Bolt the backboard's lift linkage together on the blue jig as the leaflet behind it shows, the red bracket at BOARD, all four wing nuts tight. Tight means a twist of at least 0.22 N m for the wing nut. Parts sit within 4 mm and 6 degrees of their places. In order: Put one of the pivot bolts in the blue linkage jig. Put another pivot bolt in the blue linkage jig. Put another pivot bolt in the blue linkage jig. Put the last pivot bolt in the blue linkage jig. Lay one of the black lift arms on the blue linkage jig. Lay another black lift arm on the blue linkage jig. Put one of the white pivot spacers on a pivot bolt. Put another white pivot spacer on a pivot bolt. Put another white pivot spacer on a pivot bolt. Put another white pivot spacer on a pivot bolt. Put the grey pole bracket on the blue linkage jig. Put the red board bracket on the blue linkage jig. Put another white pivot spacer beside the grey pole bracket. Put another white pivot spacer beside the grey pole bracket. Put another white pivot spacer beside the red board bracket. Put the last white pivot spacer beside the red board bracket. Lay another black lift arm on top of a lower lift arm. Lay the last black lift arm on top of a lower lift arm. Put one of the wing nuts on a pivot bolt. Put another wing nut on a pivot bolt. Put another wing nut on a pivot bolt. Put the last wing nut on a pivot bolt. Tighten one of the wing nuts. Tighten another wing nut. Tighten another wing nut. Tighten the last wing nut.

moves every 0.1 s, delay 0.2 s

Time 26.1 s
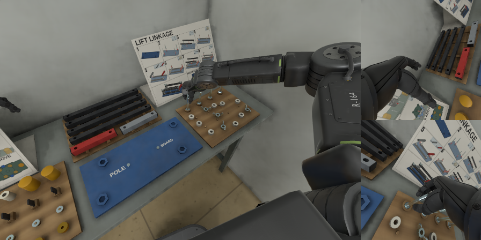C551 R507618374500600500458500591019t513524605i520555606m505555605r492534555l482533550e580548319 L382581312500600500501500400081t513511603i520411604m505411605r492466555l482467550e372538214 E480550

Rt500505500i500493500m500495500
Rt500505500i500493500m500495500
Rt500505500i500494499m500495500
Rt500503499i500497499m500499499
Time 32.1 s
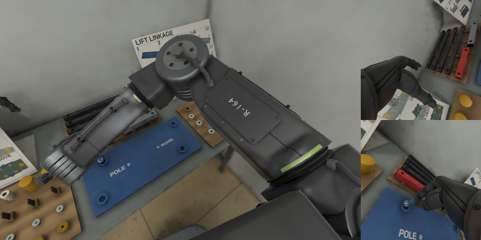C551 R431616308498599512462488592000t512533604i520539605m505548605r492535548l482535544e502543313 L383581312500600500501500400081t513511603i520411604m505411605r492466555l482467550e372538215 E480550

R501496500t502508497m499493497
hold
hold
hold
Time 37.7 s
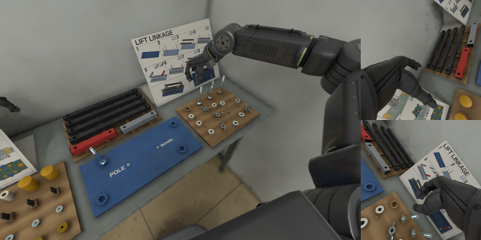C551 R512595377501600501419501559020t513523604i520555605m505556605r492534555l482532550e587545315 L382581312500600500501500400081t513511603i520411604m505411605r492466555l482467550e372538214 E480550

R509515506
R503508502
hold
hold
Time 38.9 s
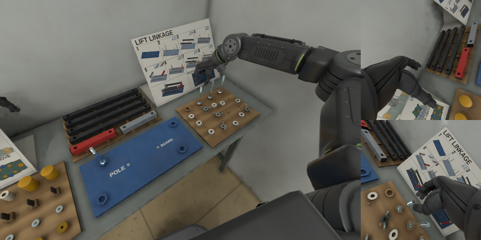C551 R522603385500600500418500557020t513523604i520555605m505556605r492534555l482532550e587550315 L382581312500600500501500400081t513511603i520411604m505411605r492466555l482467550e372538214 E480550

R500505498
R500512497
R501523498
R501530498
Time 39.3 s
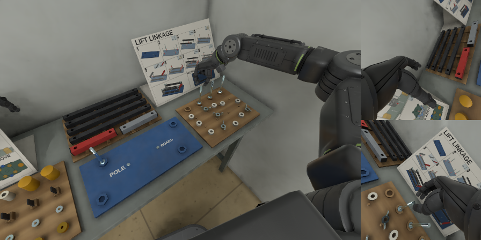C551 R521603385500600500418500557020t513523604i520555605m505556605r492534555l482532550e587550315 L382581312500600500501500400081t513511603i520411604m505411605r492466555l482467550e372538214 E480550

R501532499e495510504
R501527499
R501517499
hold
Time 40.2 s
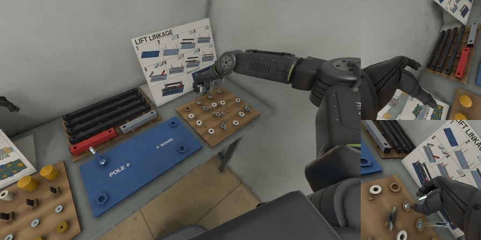C551 R522616385500600500418500557020t513523604i520555605m505556605r492534555l482532550e586554316 L382580312500600500501500400081t513511603i520411604m505411605r492466555l482467550e372538214 E480550

Rt500504500i500496500m500494500
Rt500504500i500496500m500494500
Rt500504500i500496500m500494500
Rt500504500i500496500m500494499
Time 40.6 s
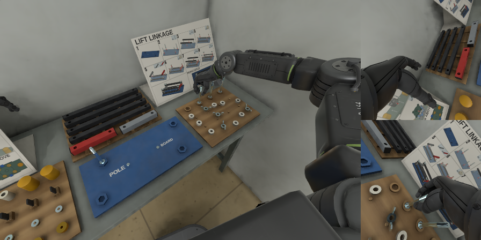C551 R521617385500600500418500557009t513528604i520551605m505549606r492534555l482532550e586555316 L382580312500600500501500400081t513511603i520411604m505411605r492466555l482467550e372538214 E480550

Rt500499500i500496500m500499499
Ri500496500
Ri500495500
Rt500505499i500500499m500498500
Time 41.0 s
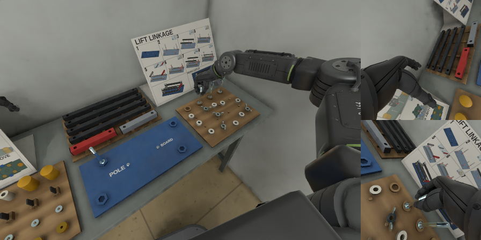C551 R521617385500600500418500557005t513529605i520546605m505546606r492534555l482532550e586555316 L382580312500600500501500400081t513511603i520411604m505411605r492466555l482467550e372538214 E480550

Rt501510498i499499499m500496499r500500498l500501499
R499490498t501508498i500501499m500497499l500500498
R497473495500498500500t500506498i500499499r500500497
R488461484500496499500i499497499m500496498l500500498
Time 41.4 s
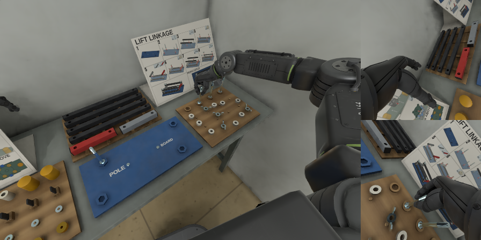C551 R521617384500600500418500557003t513530605i520546605m505546606r492534554l482533549e586555316 L382580312500600500501500400081t513511603i520411604m505411605r492466555l482467550e372537214 E480550

R475462466500493499500r500500498
R463471450500490499500l501501498
R456481441499488499500t500507498m499495498r500501498e500485499
R453488437499487500500t500508498i500497499l500501498
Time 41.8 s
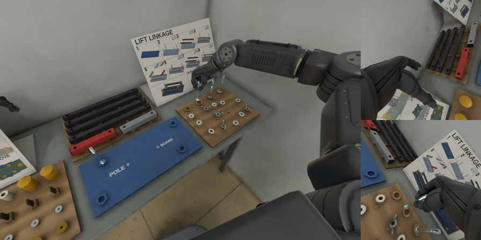C551 R516605378501600501415500552003t513530604i520546605m506546606r492534552l482533547e588551315 L382580312500600500501500400081t513511603i520411604m505411605r492466555l482467550e372537214 E480550

R452493436499487500500r499501498
R451496435499488500500
R451498435499488499500r499501498l500501499
R451499435498488499500e473492514
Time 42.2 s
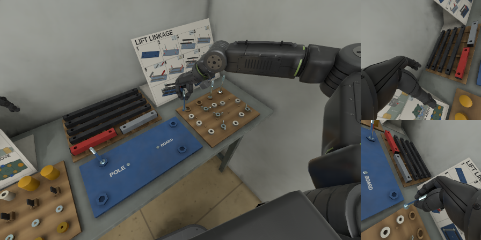C551 R500602358501600501408501540002t514531605i520546605m505545606r492535550l482534545e587547315 L382581312500600500501500400081t513511603i520411604m505411605r492466555l482467550e372538214 E480550

R452500435498487500500e467492515
R452502435499487500500e462493516
R452503435499487500500e457495516
R452503435499488500500e451498516
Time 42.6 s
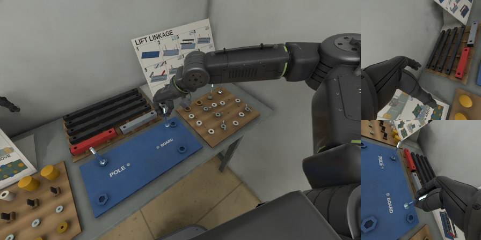C551 R484602336503600500404503526002t514531605i520546605m505546606r491536548l482535544e579544319 L382581312500600500501500400081t513511603i520411604m505411605r492466555l482467550e372538214 E480550

R452504435499488500500e445499514
R452505436499488500500e442501512
R453507436499487500500e437504508
R453508436499487500500t499506498m500495497e432505503
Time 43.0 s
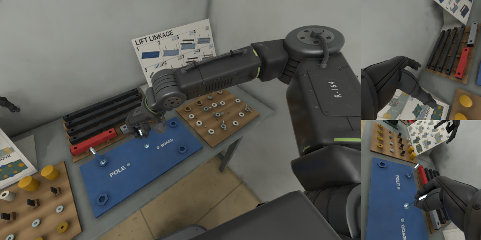C551 R467603315504600500401504512002t514531605i520546605m505546606r491536548l482535544e564543324 L382581312500600500501500400081t513511603i520411604m505411605r492466555l482467550e372538214 E480550

R453509436499488500500e432506499
R455511438499488500500
R458512442499489501500
R466515454500491501500
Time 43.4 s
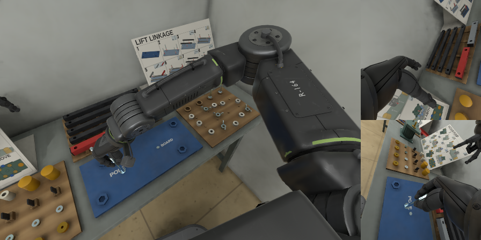C551 R453606296505600499400505499002t513531605i520546605m505545605r491536548l482535544e541544326 L382581312500600500501500400081t513511603i520411604m505411605r492466555l482467550e372538214 E480550

R478517469500494501500
R489516483
hold
hold
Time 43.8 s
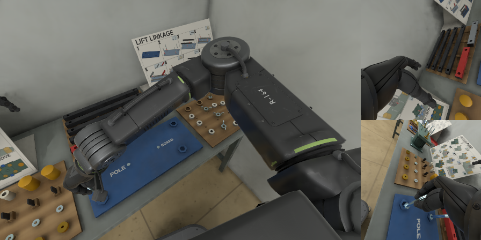C551 R440611279505600500401505488002t513531605i520546605m505545605r491536548l482535544e523548323 L383581312500600500501500400081t513511603i520411604m505411605r492466555l482467550e373538215 E480550

hold
hold
hold
hold
R501499500500499500500
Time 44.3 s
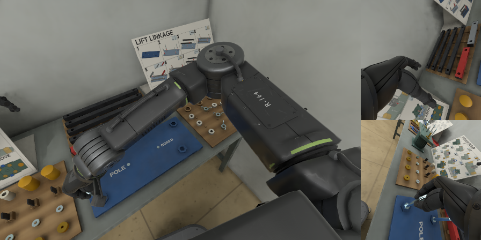C551 R439613278504600500401504487002t513531605i520546605m505545605r491536548l482535544e521550323 L383581312500600500501500400081t513511603i520411604m505411605r492466555l482467550e373538215 E480550

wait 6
R502500500
hold
hold
hold
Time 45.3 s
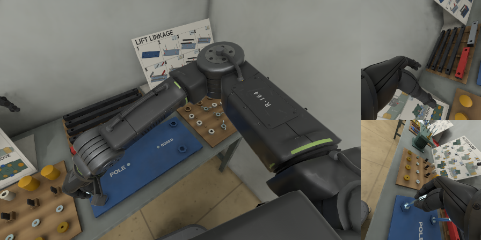C551 R439613278505600500401504486002t513531605i520546605m505545605r491536548l482535544e521550323 L383581312500600500501500400081t513511603i520411604m505411605r492466555l482467550e373538215 E480550

R502500499500497502500t498506498i499497499
R502500500500493503500
R503501500499490504500
R503501501499489504500
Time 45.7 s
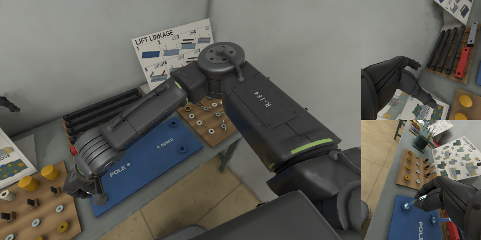C551 R439613278504600500401504485002t513531605i520545605m505545605r491536548l482535544e521550323 L383581312500600500501500400081t513511603i520411604m505411605r492466555l482467550e373538215 E480550

R502502501499489503500e504499501
R502503500500492502500
R501503500500500501500
R501503499500507500500
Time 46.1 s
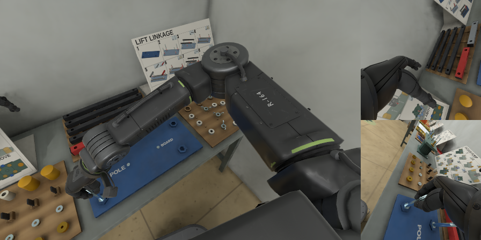C551 R440614279500600499404499472002t513531605i520545605m505545605r491536548l482535544e524551324 L383580312500600500501500400081t513511603i520411604m505411605r492466555l482467550e373537215 E480550

R501504499500505500500
R501504499500500500500
hold
R501501499500498501500
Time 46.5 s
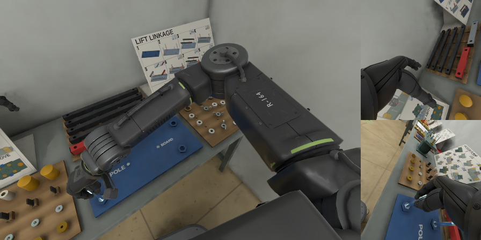C551 R440615279500600499403499476002t513531605i520545605m505545605r491536548l482535544e524551324 L383580312500600500501500400081t513511603i520411604m505411605r492466555l482467550e373537215 E480550

hold
R502499499
hold
hold
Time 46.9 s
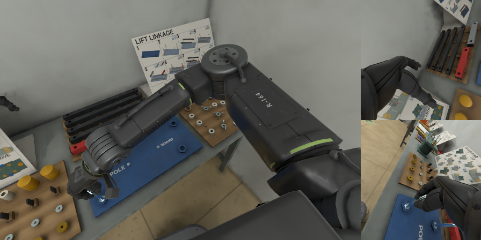C551 R440616279499600499404499474002t513530605i520545605m505545605r491536548l482535544e524552324 L383580312500600500501500400081t513511603i520411604m505411605r492466555l482467550e373537215 E480550

Rt499504499i500499500m500498499
Rt501500500i500499500m500499500
R501498500t500499500i500501500m500501500
R501494500t500498500i500502500m500502500
R501478500t499498500i500503500m500503500
R502458500t500497500i500503500m500503500e504468499
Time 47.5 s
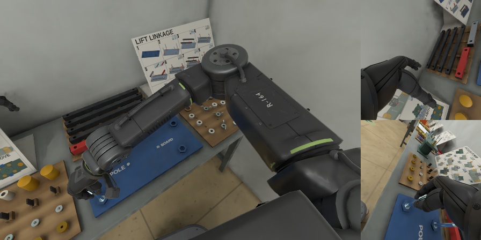C551 R440616279499600499404499474003t513530605i520545605m505546606r491536548l482535544e524552324 L383580312500600500501500400081t513511603i520411604m505411605r492466555l482467550e373537215 E480550

R504440502500501499500t500494500i500507500m500508500r500499502l500500501
R508431506500503499500t500496500i500507500r500498503
R521439521500507499500r500499502l501498503
R534453539500510500500r500500502l500499503
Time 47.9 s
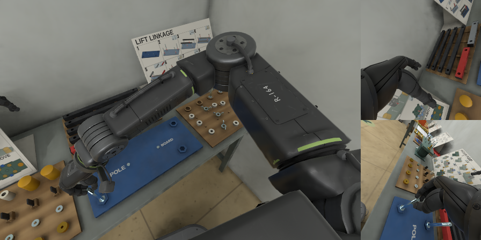C551 R440605279499600499403499474012t513526605i520550605m505550605r491535549l482535544e525544324 L383581312500600500501500400081t513511603i520411604m505411605r492466555l482467550e373537214 E480550

R546470553500512500500r500500502
R551482559500513500500l500500501e570497503
R553490561500513499500r500500502l500500501e570503499
R553495561500513499500l501500501e566505494
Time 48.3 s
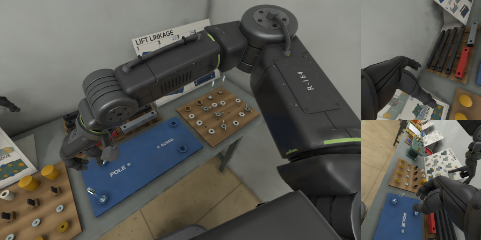C551 R449587290499600499401499484019t513523605i520555605m505555605r491534552l481534547e541535325 L383581312501600500501500400081t513511603i520411604m505411605r492466555l482467550e373538215 E480550

R553499562500513499500r500500502
R554502563500513499500l501500501
R554504563500513499500
R555506563501513499500r500500501
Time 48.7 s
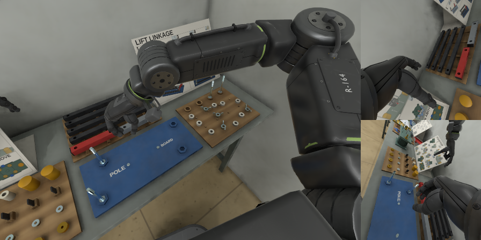C551 R466585310499600499400499499019t513523605i520555605m505555605r491534554l482534548e563536323 L382581312501600500501500400081t513511603i520411604m505411605r492466555l482467550e372538214 E480550

R554507563501513499500l500499501e542512483
R554509562501513499500e536509483
R554509562500514499500
R554510562500514499500
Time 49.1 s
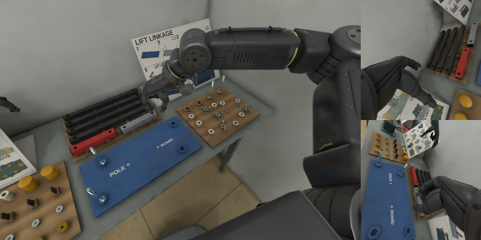C551 R483586332499600499401499513019t513523605i520555605m505555605r491534555l482533549e581542318 L382581312500600500501500400081t513511603i520411604m505411605r492466555l482467550e372538214 E480550

R554512562500514499500
R554513562501513499500
R553514562501513499500
R553515562501513499500e502506499
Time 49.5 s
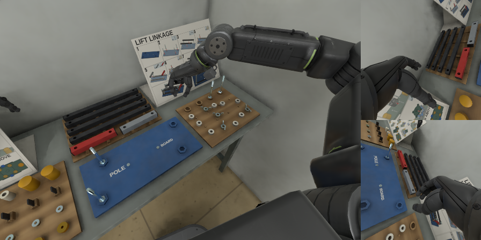C551 R501589353499600499404499529019t513523605i520555605m505555605r491534555l482533550e590545313 L382581312500600500501500400081t513511603i520411604m505411605r492466555l482467550e372538214 E480550

R553516561501514499500
R553517560501514499500
R550519557501513498500
R545521551501512498500
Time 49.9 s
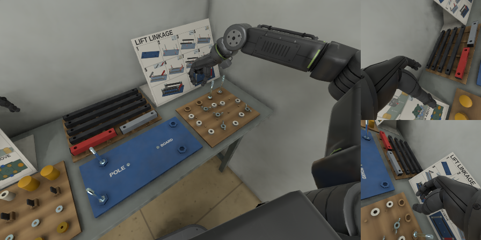C551 R518593374499600499410499543019t513523605i520555605m505555605r491534555l482533550e592548312 L382581312500600500501500400081t513511603i520411604m505411605r492466555l482467550e372538214 E480550

R534521538501509499500
R522520524501506499500
R512514512
R505508504501502499500
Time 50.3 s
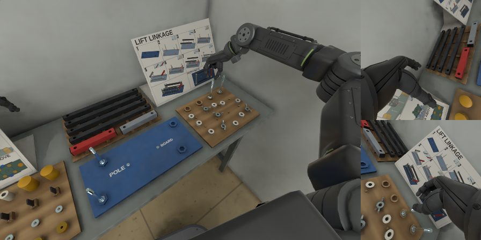C551 R533600391499600499416500555019t513523605i520555605m505555605r491534555l482533550e588551315 L382581312500600500501500400081t513511603i520411604m505411605r492466555l482467550e372538214 E480550

hold
hold
hold
hold
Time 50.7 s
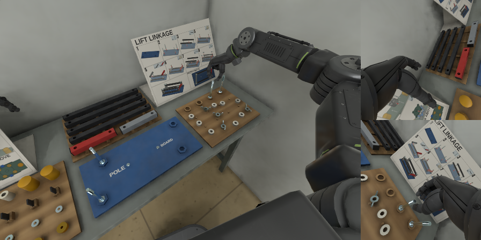C551 R536604395500600499418500557019t513523605i520555605m505555605r491534555l482533550e587553316 L382581312500600500501500400081t513511603i520411604m505411605r492466555l482467550e372538214 E480550

hold
hold
R500499499
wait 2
R498503500
R497509500
R498520500
R499529500
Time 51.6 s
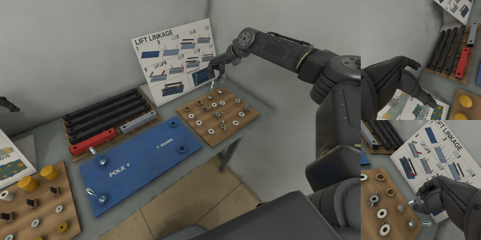C551 R536604395500600500418500557019t513523605i520555605m505555605r491534555l482533550e586553316 L382581312500600500501500400081t513511603i520411604m505411605r492466555l482467550e372538214 E480550

R500531499e494511503
R500527499
R500517498
hold
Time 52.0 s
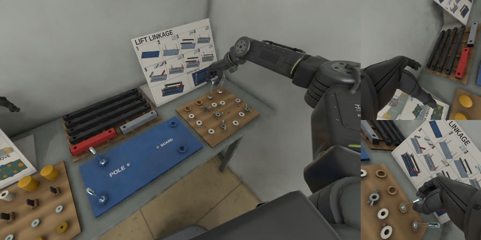C551 R536611395500600500418500557019t513523605i520555605m505555605r491534555l482533550e585557317 L382581312500600500501500400081t513511603i520411604m505411605r492466555l482467550e372537214 E480550

hold
hold
hold
R501500499t500506500i500495500m500495500
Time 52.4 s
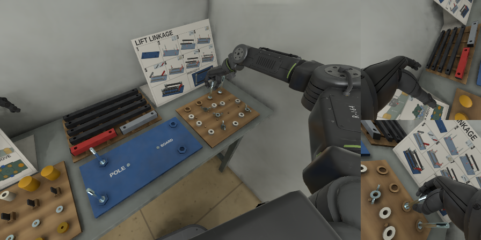C551 R535617395500600500418500557019t513523605i520555605m505555605r491534555l482533550e584559317 L382581312500600500501500400081t513511603i520411604m505411605r492466555l482467550e372538214 E480550

hold
Rt500506500i500495500m500495500
Rt500506500i500495500m500494500
Rt500506500i500495500m500495500
Rt500506500i500494500m500494500
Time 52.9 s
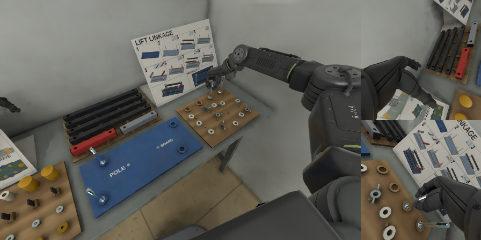C551 R536617395500600500418500557009t513529605i520550605m505550606r491534555l482533550e584559317 L382581312500600500501500400081t513511603i520411604m505411605r492466555l482467550e372538214 E480550

Rt500501499i500494499m500499499
R500500499t500506498i499498499m500497498
Rt501512496i499498498m500496497r500500498l500500498
Rt501511497i499500499m500496498l501500498
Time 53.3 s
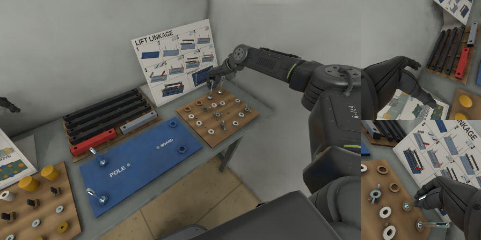C551 R536617395500600500418500557003t513531606i521545606m505547606r491534555l482533550e584559317 L382581312500600500501500400081t513511603i520411604m505411605r492466555l482467550e372538214 E480550

Rt501508498r500500498
Rt500506498i499497499r500500498l501500498
R499490498500499500500i499496499r500500498
R497475496r500500498
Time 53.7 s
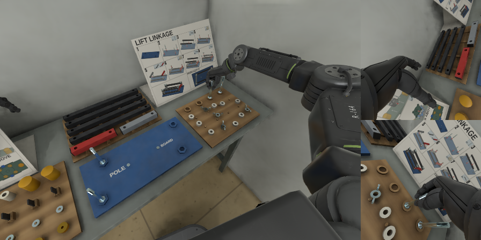C551 R536617395500600500418500557002t513533605i520547605m505547606r491534553l482533548e584559317 L382581312500600500501500400081t513511603i520411604m505411605r492466555l482467550e372538214 E480550

R488465487500496500500t500507498r500501498l500501499
R473466472500492501500l500501499
R459475459500488501500t500508497r500501498l500501499e509487496
R451485451500487501500t500509497m500495498l500501499e505491497
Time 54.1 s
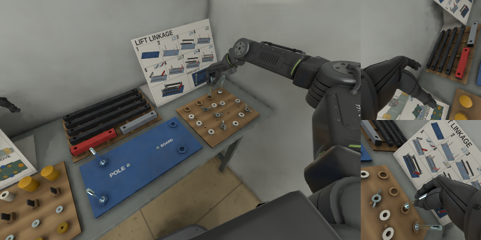C551 R533610393500600500417500555002t513533605i520547605m505547605r492534551l482533546e586556316 L382581312500600500501500400081t513511603i520411604m505411605r492466555l482467550e372538214 E480550

R448492448499486501500r500501498l500501498e501493499
R447498446499486501500i499496498e497496502
R447501446499486501500e492497505
R447504446499486502500e487498508
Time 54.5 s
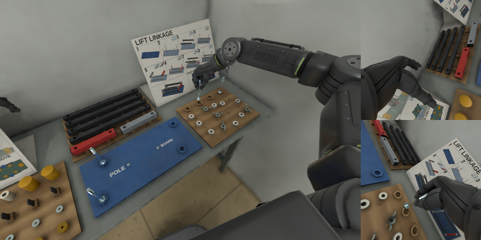C551 R517605377499600500409499542002t513533605i520547606m505547606r492535549l482535545e589552314 L382581312500600500501500400081t513511603i520411604m505411605r492466555l482467550e372538214 E480550

R450508449499486502500
R454512453499487501500
R464516463499490501500
R477519476499493501500
